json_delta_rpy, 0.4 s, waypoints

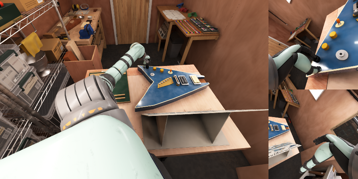R 339 37 574, 0 0 -100, 100 0 0, 81, tips 13 -10 103, 18 89 104, 3 90 105. L 451 630 74, 3 1 -100, -91 -42 -3, 30, tips 12 -18 104, 20 -61 106, 5 -60 105. Base. Head 60 49. Camera 30 69 605, 33 57 -75, 87 -50 0

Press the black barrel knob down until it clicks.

{"right": {"position": {"x": -0.3, "y": 0.4, "z": -0.1}, "thumb": {"thumb_x": 0.0, "thumb_y": 0.1, "thumb_z": 0.0}}, "left": {"position": {"x": -0.8, "y": -0.7, "z": -14.9}, "rotation": {"roll": -0.3, "pitch": 0.5, "yaw": -0.1}, "thumb": {"thumb_x": 0.1, "thumb_y": 0.0, "thumb_z": 0.0}, "index": {"index_x": 0.2, "index_y": -0.2, "index_z": 0.2}, "middle": {"middle_x": 0.2, "middle_y": -0.3, "middle_z": 0.5}}, "head": {"pan": -0.1, "tilt": -0.1}}
